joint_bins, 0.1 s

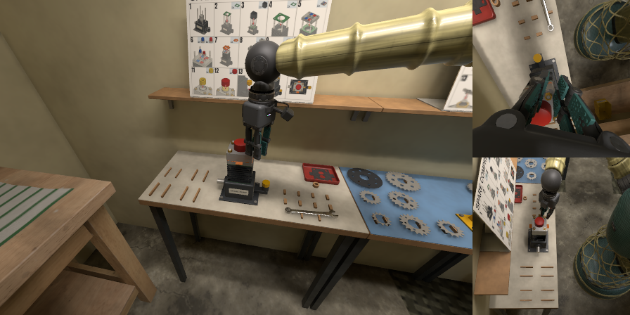R joints 138 34 65 114 -53 -79 19, 591 -49 223, 1 1 -100, -76 65 0, 19. Torso joints 443. Camera 138 1 509, 82 2 -57, 2 -100 0

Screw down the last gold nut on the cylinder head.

122 130 135 127 124 124 91 44 129
